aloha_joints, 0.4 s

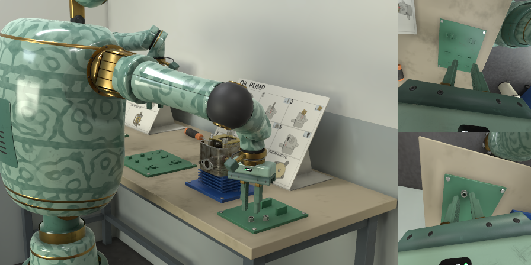R joints 80 81 -99 122 -131 82 -5, 353 -378 48, 1 0 -100, -44 90 0, 22. L joints 94 41 -80 123 133 -122 34, 394 149 212, 0 1 -100, -100 0 0, 30. Torso joints 315. Base. Camera -551 -1404 606, 57 78 -26, 81 -58 1
[1.635, 0.717, -1.392, 2.145, 2.329, -2.132, 0.587, 0.27, 1.401, 1.416, -1.729, 2.134, -2.282, 1.426, -0.083, 0.20, 0.315, 0.000, 0.000, 0.000]

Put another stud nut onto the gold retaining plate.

[1.635, 0.717, -1.392, 2.145, 2.329, -2.132, 0.587, 0.27, 1.346, 1.383, -1.745, 2.087, -2.297, 1.351, -0.038, 0.20, 0.315, 0.000, 0.000, 0.000]
